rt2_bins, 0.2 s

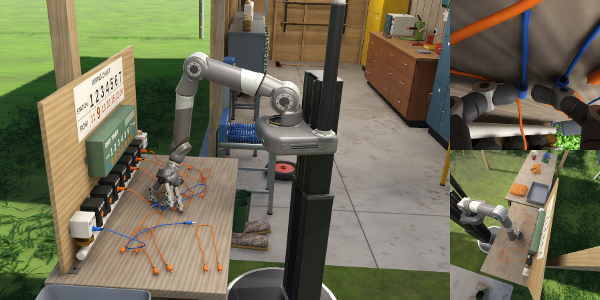R 599 -56 9, 41 43 -80, -62 78 10, 15, tips 0 -21 157, 30 125 157, 0 17 160, -30 125 157. Base. Camera 589 1739 1005, -15 -91 -38, -99 15 3

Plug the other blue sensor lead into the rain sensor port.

0 128 128 128 128 128 128 242 128 129 128 128 128 128 128 125 128 128 128 128 128 128 128
